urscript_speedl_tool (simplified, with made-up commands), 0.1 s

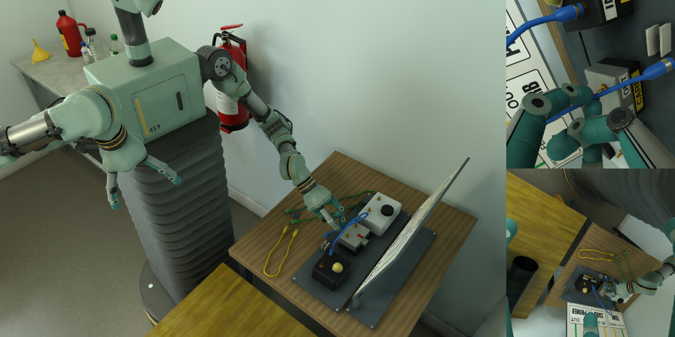R -280 613 627, 8 96 26, 61 -25 75, 142, tips 0 -82 147, 71 41 147, -71 41 147. L 225 987 760, 58 61 -53, -60 77 22, 14, tips 0 -29 102, 8 -2 144, -8 -1 145. Base. Camera 1890, -3 69 72, 100 4 0

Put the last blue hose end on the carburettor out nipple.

right: speedl(in_tool([0.000, 0.000, 0.000, 0.00, 0.00, 0.00]), a=5)
right: rq_move(0)
right: set_thumb([0.000, 0.000, 0.000])
right: set_index([0.000, 0.000, 0.000])
right: set_middle([0.000, 0.000, 0.000])
left: speedl(in_tool([-0.037, 0.053, -0.067, 0.00, 0.00, 0.00]), a=5)
left: rq_move(255)
left: set_thumb([0.000, 0.000, 0.000])
left: set_index([0.000, 0.000, 0.000])
left: set_middle([0.000, 0.000, 0.000])
set_base([0.000, 0.000, 0.00])
